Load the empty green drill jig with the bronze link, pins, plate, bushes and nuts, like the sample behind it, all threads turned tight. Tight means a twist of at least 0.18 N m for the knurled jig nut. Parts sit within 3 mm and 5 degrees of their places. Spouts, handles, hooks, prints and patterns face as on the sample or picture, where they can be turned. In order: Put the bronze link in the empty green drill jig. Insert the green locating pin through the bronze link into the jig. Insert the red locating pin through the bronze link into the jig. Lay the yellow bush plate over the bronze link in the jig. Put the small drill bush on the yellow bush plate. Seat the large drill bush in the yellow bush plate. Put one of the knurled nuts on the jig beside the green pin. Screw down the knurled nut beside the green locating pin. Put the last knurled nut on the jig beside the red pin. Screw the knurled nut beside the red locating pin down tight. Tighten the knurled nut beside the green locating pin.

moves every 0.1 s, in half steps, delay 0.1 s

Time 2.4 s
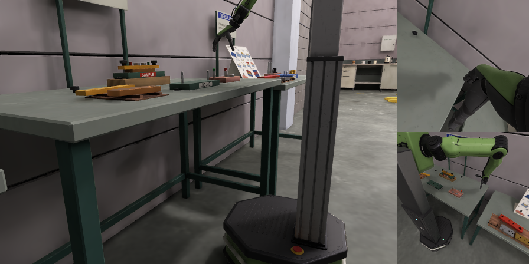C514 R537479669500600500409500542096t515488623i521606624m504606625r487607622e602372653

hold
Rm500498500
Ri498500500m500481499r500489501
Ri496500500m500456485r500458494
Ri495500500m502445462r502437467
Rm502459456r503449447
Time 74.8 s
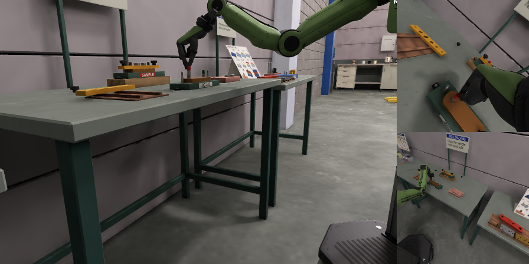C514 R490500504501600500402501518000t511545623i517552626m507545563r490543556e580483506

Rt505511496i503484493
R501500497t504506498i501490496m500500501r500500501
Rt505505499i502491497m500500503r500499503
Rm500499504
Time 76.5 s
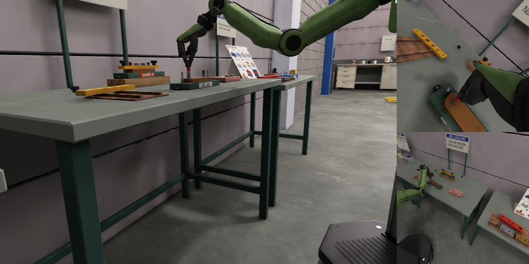C514 R490499502498600500401498516000t509543624i518548625m507544566r490542559e580483505

Rm500501498r500501498
hold
hold
R503546503
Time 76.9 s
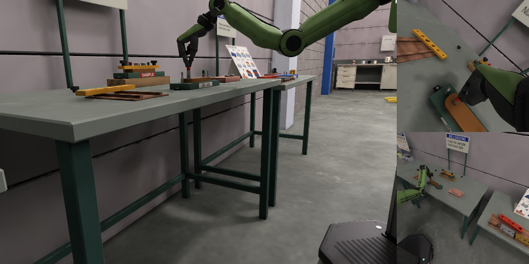C514 R490499502497600500401497516000t508543623i517548625m507545563r490543556e580483505

R505550503500502492500
R506554505
R506558505
R506558505
hold
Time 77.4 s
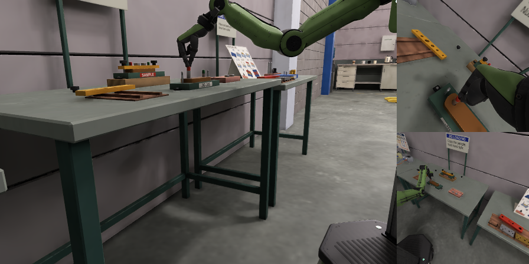C514 R489499502496600500401497517000t508543623i517547624m507545563r490543556e580483505

hold
R506560505
R504562507
R504562507i502487494
R506564506501502489500t509512496
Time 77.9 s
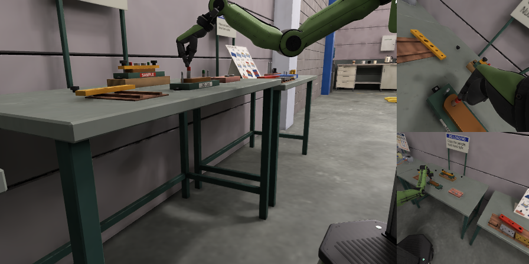C514 R489499503496600500402496517000t508547622i518543623m507545563r490543556e580483505

hold
hold
hold
hold
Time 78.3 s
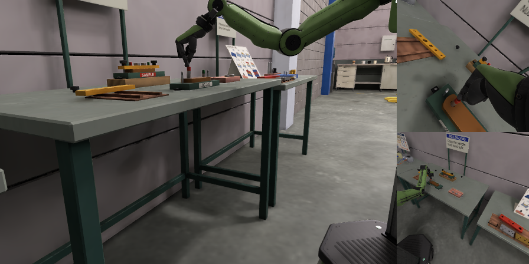C514 R488499503496600499402497518000t508547622i519541622m507545563r490543556e580483506

R509552503
R511540501
R510524497501498491500t508505499i500498499m500501498r500501498
R509506495t507499501i500503501m500501499r500500499
R508496493501498496500t506499501m500499502r500499502
